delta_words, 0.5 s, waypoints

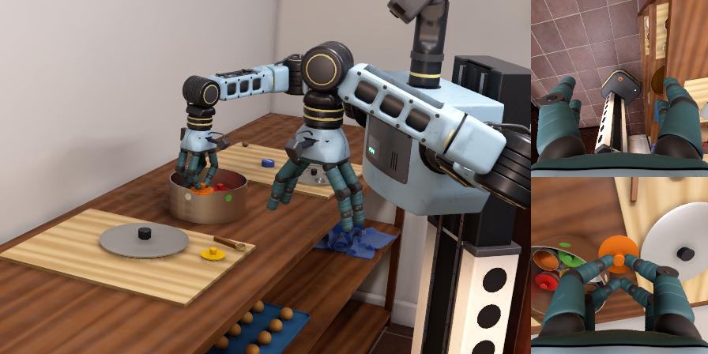R -126 630 1897, -1 100 -1, -61 -1 -79, 9, tips 19 -13 130, 19 12 130, -19 6 127, -19 -4 127. L 104 429 1194, 1 100 0, -83 0 56, 112, tips 19 66 131, 19 -66 131, -19 -66 131, -19 66 131. Base. Camera 1536, 2 30 95, 100 -6 0

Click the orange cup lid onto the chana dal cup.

R right 65 down 3 away 144 tipaway 1 ccw 40 tipright 1 close 9t500517492i500473485m500481489r500518489 L tipaway 0 B500500500
